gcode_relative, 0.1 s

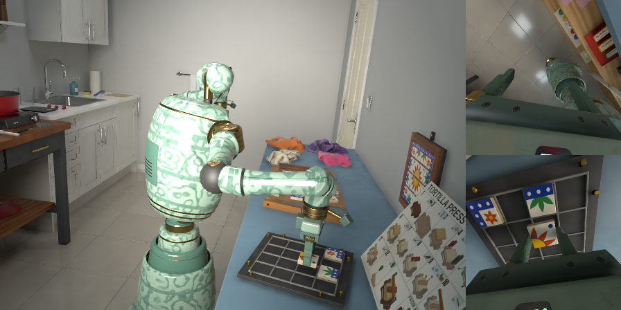R 124 -716 53, 0 0 -100, -73 -68 0, 49. L 320 339 166, 0 0 -100, 0 -100 0, 110. Base. Camera -489 -1419 569, 44 86 -26, 90 -44 7

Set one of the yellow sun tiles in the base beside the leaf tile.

T1 G91 G1 X-1.2 Y-2.0 Z-0.5 A0.1 B0.0 C-0.4 S39.1
